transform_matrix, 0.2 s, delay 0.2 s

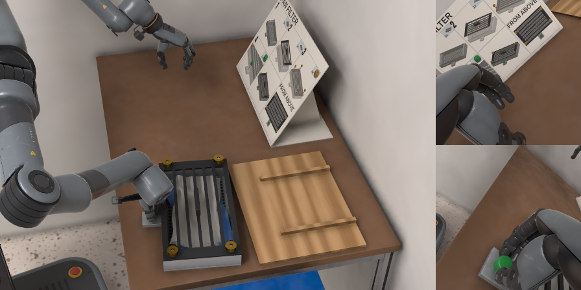R 320 -290 34, -1 1 -100, 33 94 1, 14, tips 16 29 124, 25 60 125, 6 58 123, -14 43 56. L 573 130 155, -1 2 -100, -95 32 2, 46, tips 17 -16 124, 26 -78 125, 6 -78 125, -15 -78 121. Base. Camera -22 -1448 1307, 32 68 -66, 90 -43 -1
right matrix: -0.944 0.329 -0.012 0.320 0.329 0.944 0.011 -0.290 0.015 0.006 -1.000 0.034; gripper: 0.014; thumb: 0.016 0.029 0.124; index: 0.025 0.060 0.125; middle: 0.006 0.058 0.123; ring: -0.014 0.043 0.056
left matrix: -0.325 -0.946 -0.011 0.573 -0.946 0.325 0.018 0.130 -0.014 0.016 -1.000 0.155; gripper: 0.046; thumb: 0.017 -0.016 0.124; index: 0.026 -0.078 0.125; middle: 0.006 -0.078 0.125; ring: -0.015 -0.078 0.121
base: 0.000 0.000 0.000

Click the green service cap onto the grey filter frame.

right matrix: -0.944 0.329 -0.012 0.319 0.329 0.944 0.011 -0.290 0.015 0.006 -1.000 0.027; gripper: 0.000; thumb: 0.020 0.052 0.116; index: 0.024 0.045 0.119; middle: 0.006 0.049 0.119; ring: -0.013 0.043 0.056
left matrix: -0.325 -0.946 -0.010 0.572 -0.946 0.325 0.018 0.130 -0.014 0.016 -1.000 0.156; thumb: 0.017 -0.015 0.124; middle: 0.006 -0.079 0.124; ring: -0.015 -0.079 0.121
